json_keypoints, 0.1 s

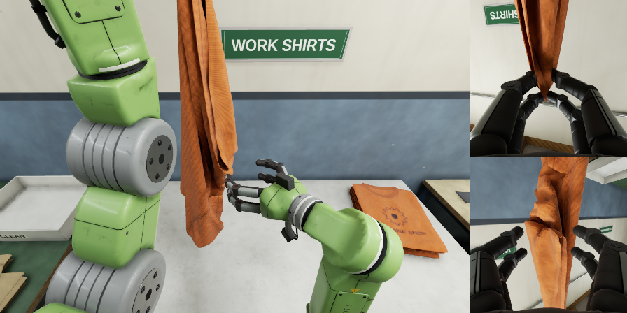R 480 -27 505, 79 56 -25, -58 82 0, 70, tips 19 -43 147, 18 43 147, -18 43 147, -18 -43 147. L 582 86 942, 97 -19 -17, 20 98 0, 0, tips 20 5 146, 18 -5 147, -18 -7 148, -18 3 146. Base. Head 0 37. Camera 121 0 840, 79 0 -61, 0 -100 0
{"right": {"points": [385.4, -94.3, 534.9, 506.3, -64.1, 504.9, 454.2, 9.4, 504.4], "thumb": [18.6, -43.3, 146.8], "index": [18.4, 42.8, 146.5], "middle": [-18.4, 43.0, 146.7], "ring": [-18.4, -42.9, 146.5]}, "left": {"points": [466.2, 109.0, 962.0, 584.2, 95.4, 942.1, 580.2, 75.8, 942.1], "thumb": [20.1, 4.7, 146.4], "index": [18.4, -4.7, 147.1], "middle": [-18.4, -6.6, 148.3], "ring": [-18.4, 2.9, 146.3]}, "base": [0.0, 0.0, 0.000], "head": [-0.001, 0.650]}

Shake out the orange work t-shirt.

{"right": {"points": [377.0, -81.9, 535.3, 498.9, -57.1, 508.6, 454.6, 15.2, 508.0], "thumb": [18.6, -39.8, 146.8], "index": [18.4, 39.3, 146.5], "middle": [-18.4, 39.5, 146.7], "ring": [-18.4, -39.4, 146.5]}, "left": {"points": [466.0, 108.9, 962.2, 584.0, 95.4, 942.4, 580.0, 75.8, 942.4], "thumb": [18.5, -27.7, 123.7], "index": [18.4, 40.0, 110.8], "middle": [-18.4, 40.3, 109.8], "ring": [-18.4, -39.6, 110.7]}}
